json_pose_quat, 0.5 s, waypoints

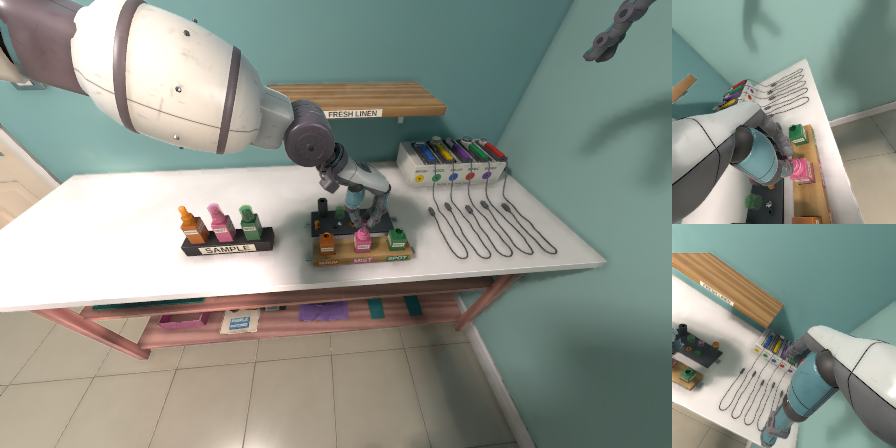R 556 -463 463, 0 0 -100, 100 0 0, 119, tips 21 -14 152, 30 130 154, 6 130 155. L 612 -113 139, 0 -1 -100, -29 96 -1, 5, tips 22 -44 153, 33 -71 155, 9 -69 155. Base. Head -5 45. Camera 227 -8 517, 70 -7 -71, -10 -100 0
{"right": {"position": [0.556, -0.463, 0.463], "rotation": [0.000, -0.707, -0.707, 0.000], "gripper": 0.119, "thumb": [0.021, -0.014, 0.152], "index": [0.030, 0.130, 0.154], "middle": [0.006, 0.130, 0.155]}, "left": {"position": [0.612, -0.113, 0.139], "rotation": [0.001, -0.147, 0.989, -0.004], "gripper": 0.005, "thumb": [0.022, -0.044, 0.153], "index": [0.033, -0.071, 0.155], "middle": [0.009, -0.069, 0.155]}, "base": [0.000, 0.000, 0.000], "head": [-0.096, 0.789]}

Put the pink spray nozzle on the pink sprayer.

{"right": {"position": [0.556, -0.464, 0.463]}, "left": {"position": [0.611, -0.113, 0.137], "rotation": [0.003, -0.150, 0.989, 0.000], "gripper": 0.000, "thumb": [0.022, -0.049, 0.152], "index": [0.033, -0.069, 0.154], "middle": [0.009, -0.067, 0.154]}}
